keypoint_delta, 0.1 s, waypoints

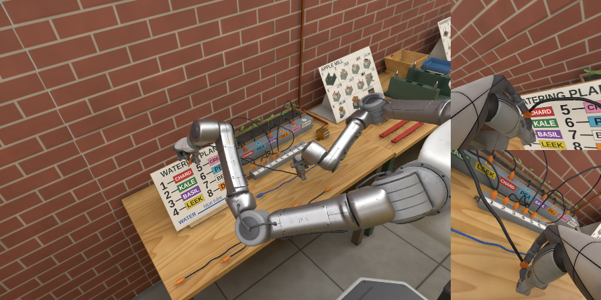R 238 929 983, 6 100 -4, -19 6 98, 2, tips 18 37 122, 19 63 123, 7 49 67, -11 47 60. L -221 690 871, -3 99 13, 86 9 -49, 2, tips 18 -38 122, 19 -63 124, 7 -48 67, -11 -47 60. Base. Camera 1003, -7 60 80, 99 12 0

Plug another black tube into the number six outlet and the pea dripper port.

R523492530452495484456497476t502510497i501492497m500500500r500500500 L522472551513495521519497515t501488496i502510496m500501501r500500499 B500500500
